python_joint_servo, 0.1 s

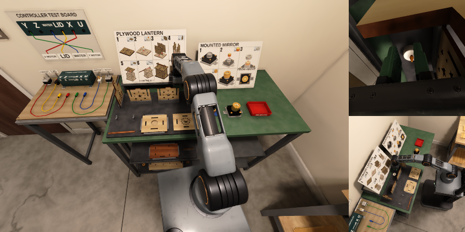R joints 1 58 53 4 68 96, 673 7 87, 1 7 -100, -99 14 0, 23. Torso joints 520. Camera 12 152 679, 59 -12 -80, -20 -98 0
arm.servo_j([0.009, 1.007, 0.928, 0.074, 1.194, 1.678])
arm.gripper.move(0.023)
torso.move(0.520)

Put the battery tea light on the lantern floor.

arm.servo_j([0.024, 1.010, 0.924, 0.272, 1.192, 1.591])
arm.gripper.move(0.063)
